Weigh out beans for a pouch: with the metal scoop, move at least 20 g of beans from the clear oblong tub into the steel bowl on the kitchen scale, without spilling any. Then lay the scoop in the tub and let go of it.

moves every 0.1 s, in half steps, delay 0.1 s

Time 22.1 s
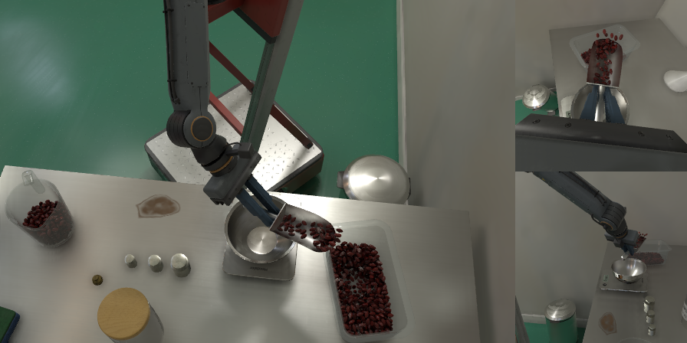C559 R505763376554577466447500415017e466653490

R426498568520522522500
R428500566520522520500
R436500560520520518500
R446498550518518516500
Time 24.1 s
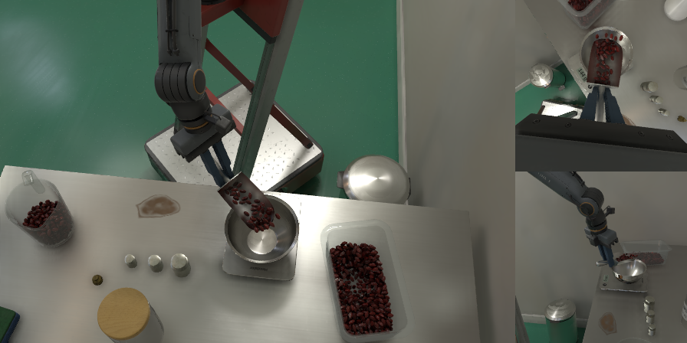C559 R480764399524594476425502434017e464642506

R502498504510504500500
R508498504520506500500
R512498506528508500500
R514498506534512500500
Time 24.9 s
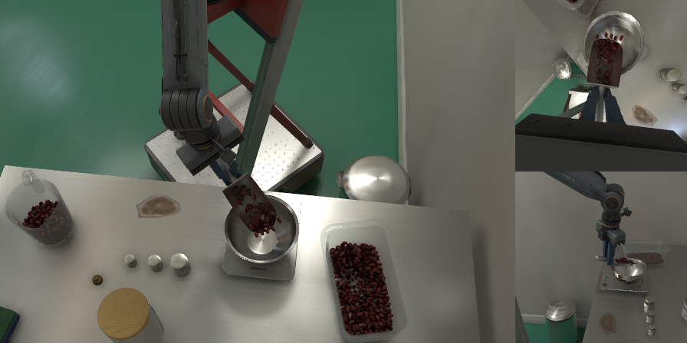C559 R484763401524597507418524449017e466651492

R516496504530520478500
R514496506528520474500
R512496504526522470500
R510496504526522470500
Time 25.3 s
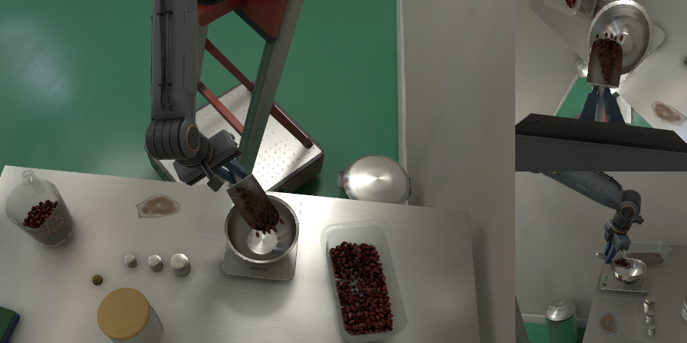C559 R487763402539589525417546469017e463660482

R512494504524522470500
R512494502524522470500
R510494502526524468500
R510494502526524468500
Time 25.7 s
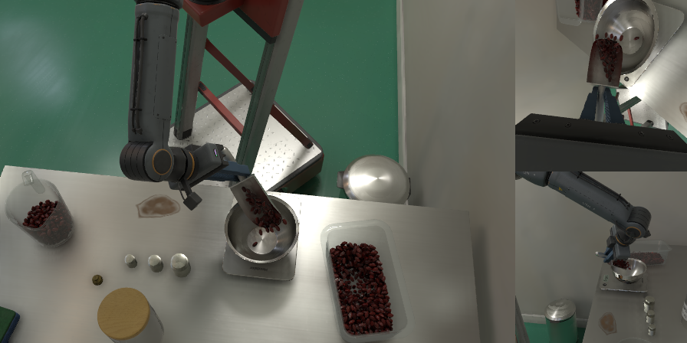C559 R490762403562572532426567493017e456668476

R510494502524524470500
R510492500524524470500
R510492500524522470500
R508494500522520474500
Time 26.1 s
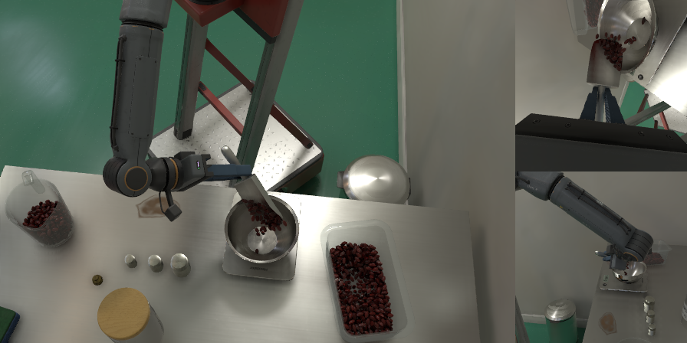C559 R492760403581550531444580518017e450674472

R506494500518518478500
R504496500514514484500
R502498500508508490500
hold
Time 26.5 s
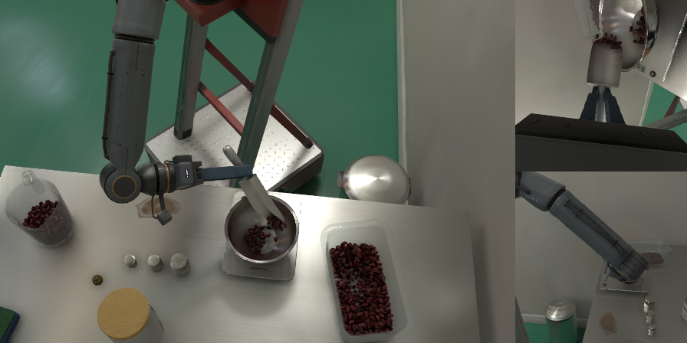C559 R494760403591532525461584536017e447677470

R500500500498500500500
R498500500492494506500
R494502502484488512500
R490504504476482520500
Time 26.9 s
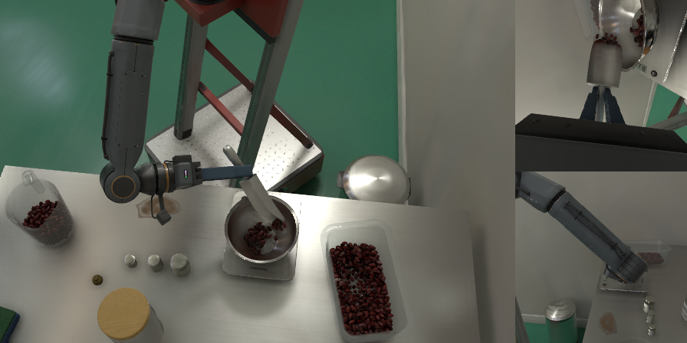C559 R493760403591532525461585536017e447677470

R488506504470478526500
R488506502466476528500
R488506502464476530500
R486504500462476530500
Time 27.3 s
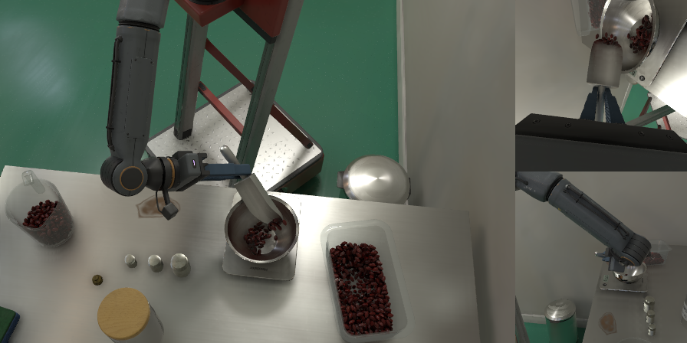C559 R491761403580552529443581511017e450672473

R486500498462478530500
R484494498462480530500
R484486498460482530500
R484482496458484528500
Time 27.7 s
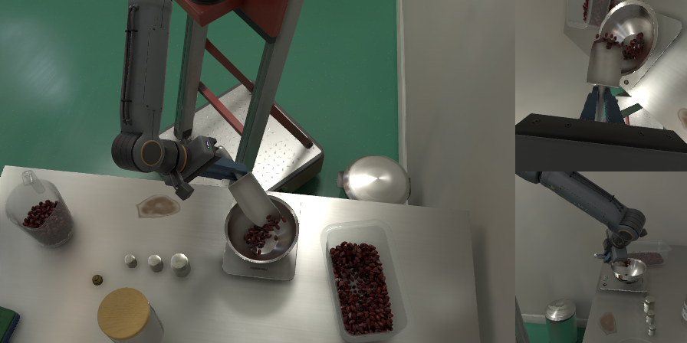C559 R488761403561576523427565479017e456662481

R486482494456484526500
R488490494454488522500
R490498494454492518500
R494508494452494514500
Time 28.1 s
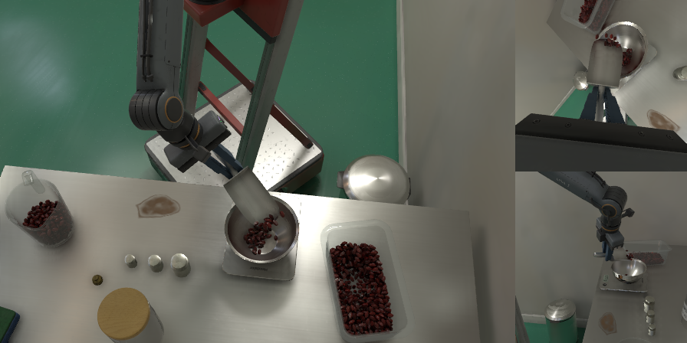C559 R485758402544590501421539454017e461649496

R504514490454496512500
R520514482462500510500
R540512474472504508500
R564508464482506504500
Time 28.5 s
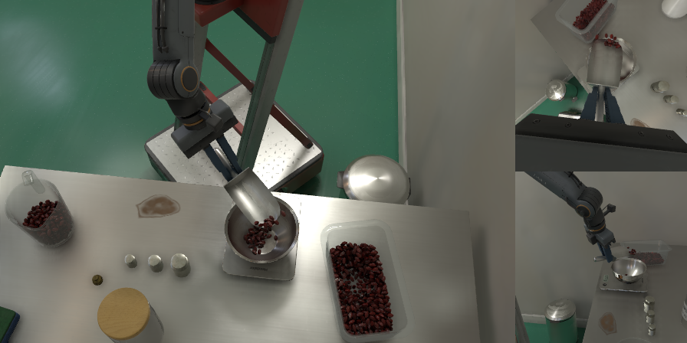C559 R486761399536589473420515442017e464642508

R582504458492508502500
R592504454498508500500
R596502450500508500500
R596502450502510500500
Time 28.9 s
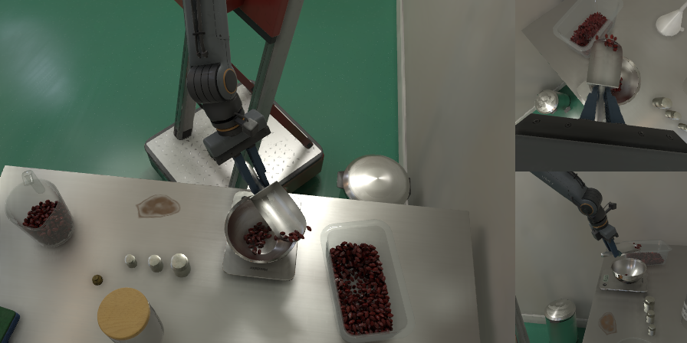C559 R503762391532588464416508446017e471643505

R598502450502510500500
R598502450500512500500
R598502450500514500500
R594498450500520500500
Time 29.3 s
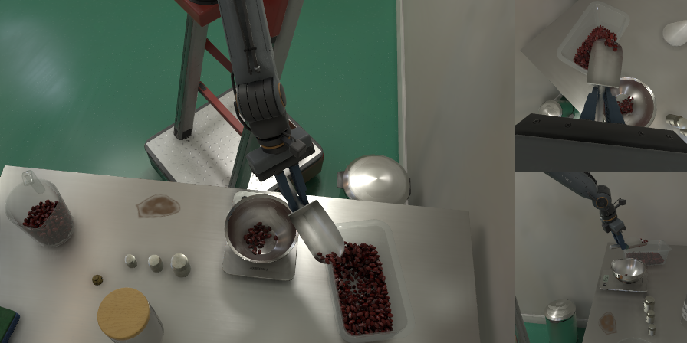C559 R524763380528589464412508453017e481650496

R592496446500526500500
R584498450500528500500
R568498456500526498500
R548496470500518498500
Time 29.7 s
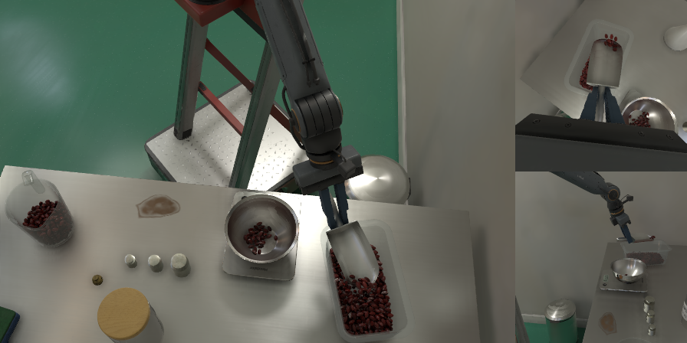C559 R543763369520590461405508469017e493660488

R532496480500512498500
R514498490498506500500
hold
hold
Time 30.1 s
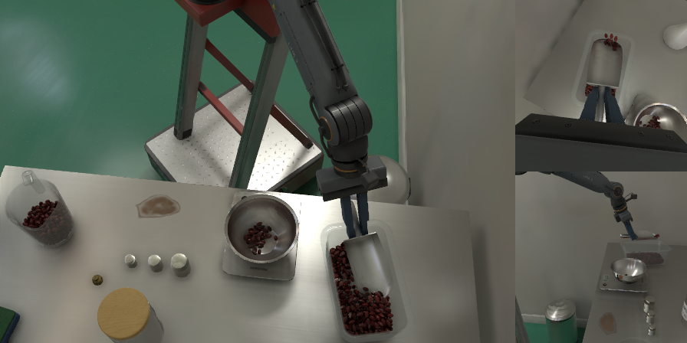C559 R551762364516590459403508479017e498665484

hold
hold
hold
R502498498504502500500
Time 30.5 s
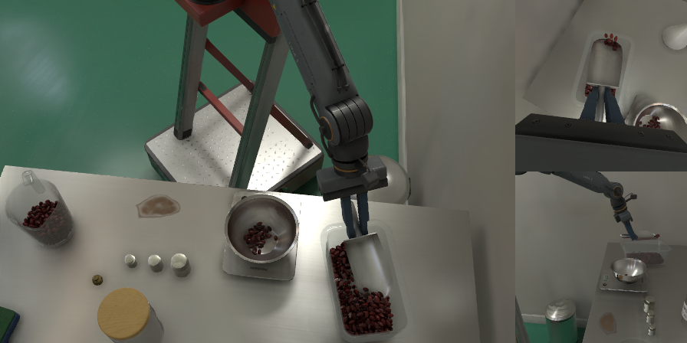C559 R551762364516590459403508479017e498665484

R504500494508502502500
R508504484516504506500
R512506478522506508500
R514516474524506508500
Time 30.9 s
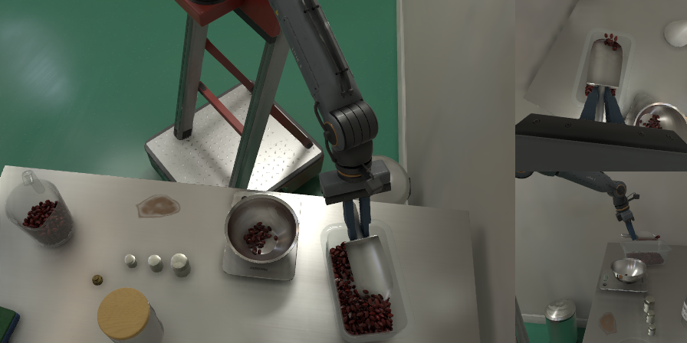C559 R552763363514592464402507481017e500670481

R514524474520506508500
R510540478512506506500
R506552484
R502554488496500500500
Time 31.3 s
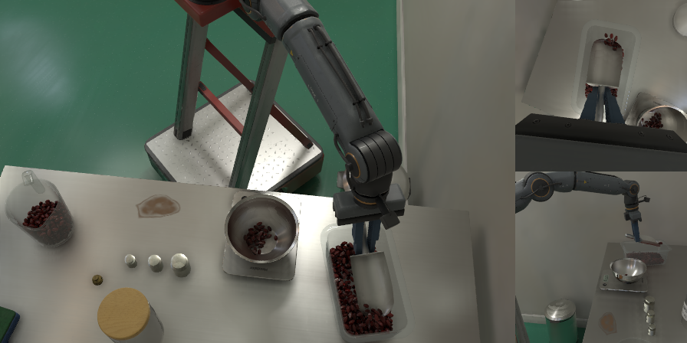C559 R554769358507597479401504487017e505692469

R502552492492500498500
R500544496492500498500
R500532498492500498500
R500520500494500500500
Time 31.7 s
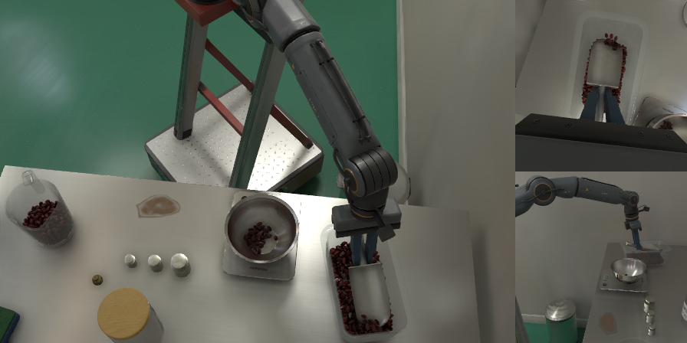C559 R555780356507597475401504487017e506694468

R500510500496500500500
R500506500
R498502500
hold
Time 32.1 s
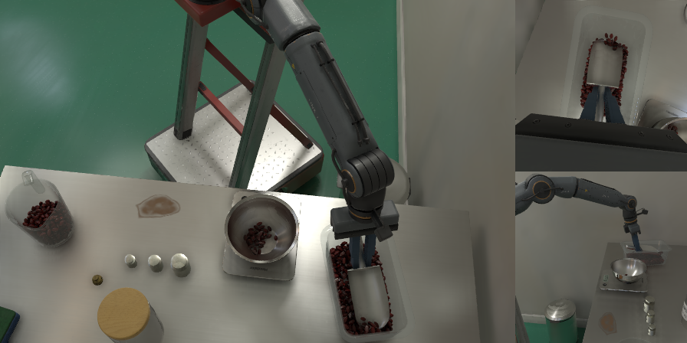C559 R555783356507596472401504487017e506692469

hold
hold
R500500500498500500515
hold
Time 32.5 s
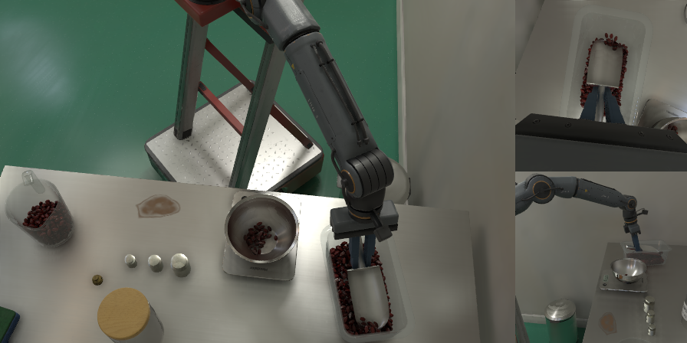C559 R555783356507596472401504487017e506692469

R500498500500500500500
R500498500
hold
R500496502
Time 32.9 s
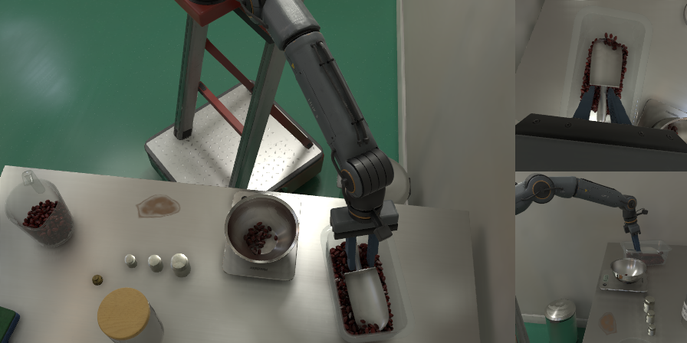C559 R555783356507596472401504487032e506692469

R500488504
R498474508
R496456512
R494432516
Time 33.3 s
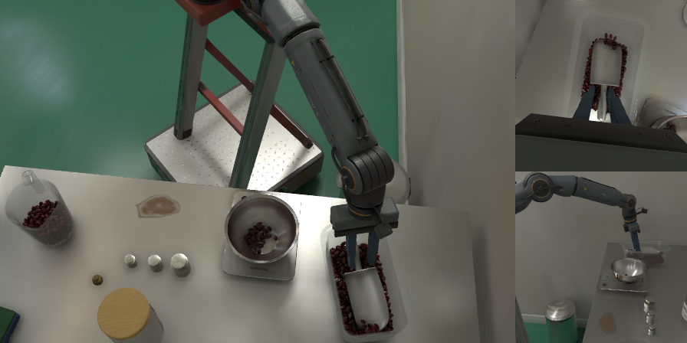C559 R554781356507596472401504487032e506690470

R494414522
R494406522
R494410522
R496428516
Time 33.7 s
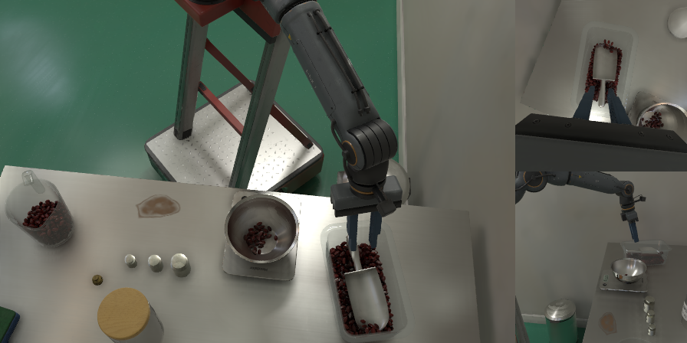C559 R553764361508596472401504487032e503680475

R498450512
R498474506
hold
hold
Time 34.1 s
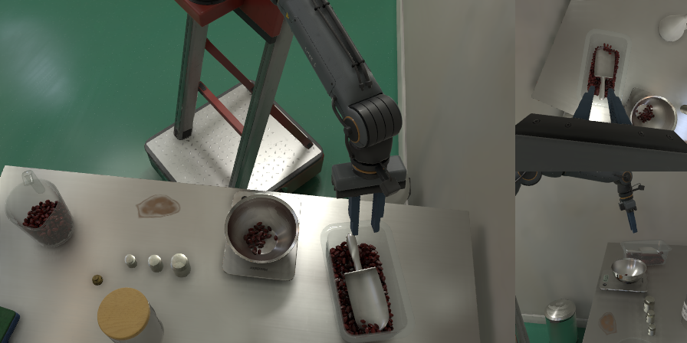C559 R553752363508596472401504487032e502674478

hold
hold
hold
hold
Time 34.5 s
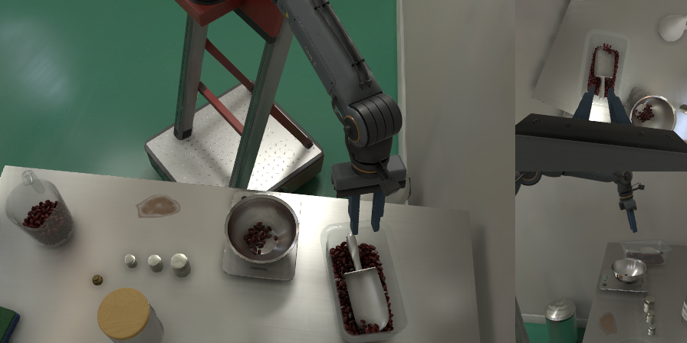C559 R553752363507596472401504487032e502675478

hold
hold
hold
hold
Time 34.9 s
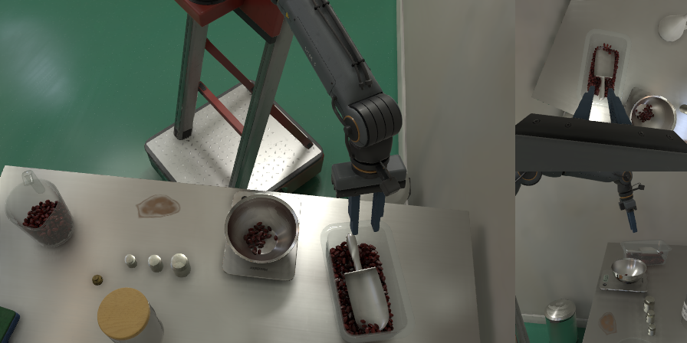C559 R553752363507596472401504487032e502675478

hold
hold
hold
hold
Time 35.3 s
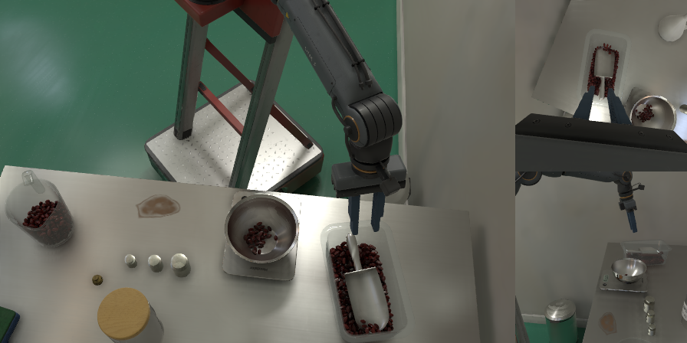C559 R553752363507596472401504487032e502675478

hold
hold
hold
hold
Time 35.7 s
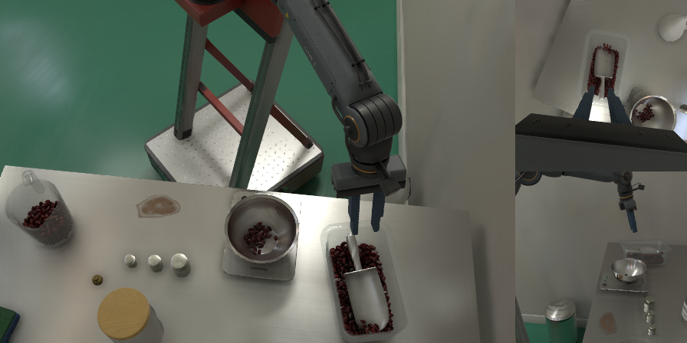C559 R553752363507596472401504487032e502675478

hold
hold
hold
hold
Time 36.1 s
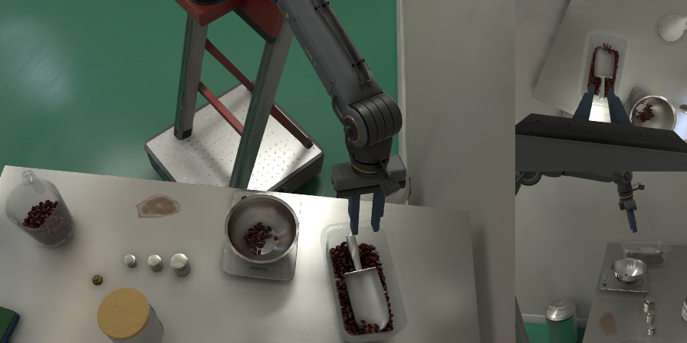C559 R553752363507596472401504487032e502675478

hold
hold
hold
hold
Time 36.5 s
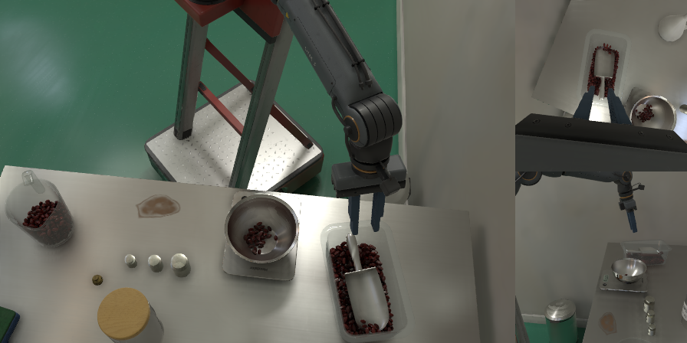C559 R553752363507596472401504487032e502675478

hold
hold
hold
hold
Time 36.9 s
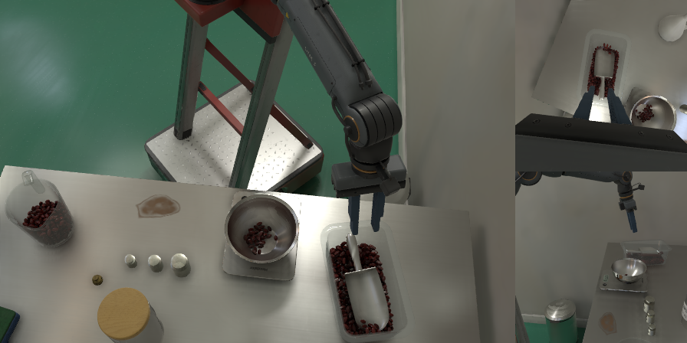C559 R553752363507596472401504487032e502675478

done
